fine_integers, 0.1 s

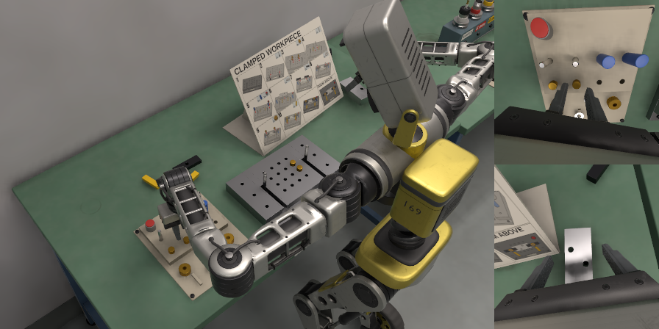R 432 -428 56, 50 -1 -87, -2 -100 0, 93. L 365 430 64, 0 -1 -100, -34 -94 1, 33. Base. Camera -303 875 1185, 48 -48 -74, -71 -71 1
43246,-42785,5562,30332,-317,8097,9257,36466,42997,6419,30880,-5367,18,3255,0,0,0

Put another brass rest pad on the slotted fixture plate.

43249,-42796,5553,30332,-318,8096,9257,36464,42995,5719,30907,-5358,44,3255,-4,2,2
